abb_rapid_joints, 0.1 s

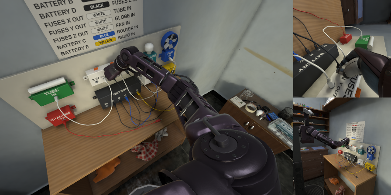R joints 50 37 -35 75 68 -65 -87, 634 -226 1028, 60 -21 -78, 7 98 -21, 0, tips 13 30 104, 14 48 105, 6 38 54, -8 36 48, -18 35 43. Torso joints 783. Base. Head -37 50. Camera 110 -49 1499, 51 -38 -77, -60 -80 0
MoveAbsJ [49.9,37.3,-35.4,74.7,67.9,-65.4,-86.9], vmax, fine, tool0;
g_MoveTo 0.0;
Set_thumb [13.3,30.4,103.9];
Set_index [13.7,48.1,105.5];
Set_middle [5.7,37.8,53.6];
Set_ring [-8.1,35.7,47.6];
Set_little [-18.4,34.6,43.3];
Set_torso [782.8];
Set_base [0.0,0.0,0.0];
Set_head [-37.1,50.4];

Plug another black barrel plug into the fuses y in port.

MoveAbsJ [51.9,36.1,-35.6,70.1,70.2,-66.5,-91.9], vmax, fine, tool0;
Set_thumb [16.4,62.1,86.2];
Set_index [20.2,16.2,85.5];
Set_middle [5.7,37.7,53.5];
Set_ring [-8.2,36.1,48.1];
Set_little [-18.3,34.6,42.8];
Set_base [0.0,0.2,0.0];
